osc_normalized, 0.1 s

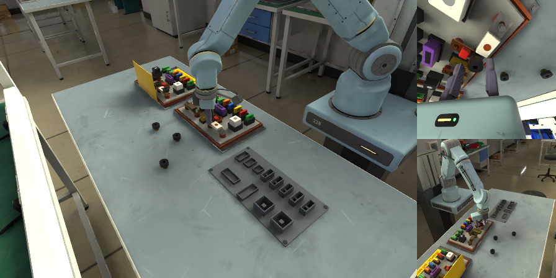R 520 -220 67, 0 0 -100, 67 74 -1, 41. Base. Camera 871 320 533, -41 -64 -65, -81 58 -6

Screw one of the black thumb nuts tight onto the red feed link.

[-0.021, 0.014, 0.000, -0.009, -0.010, 0.347, -0.14, 0.000, 0.000, 0.000]
